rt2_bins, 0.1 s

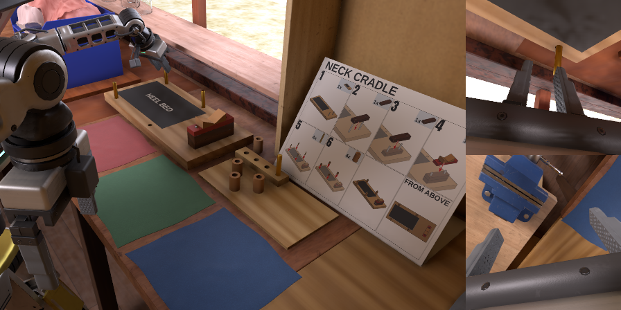R 302 -159 1155, 0 0 -100, 0 100 0, 110. L 200 759 999, 25 50 -83, -89 45 0, 28. Base. Camera 520 -501 1517, -6 83 -56, 100 8 1

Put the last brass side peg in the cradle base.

0 128 128 128 128 128 128 0 136 115 130 126 129 125 190 128 128 128
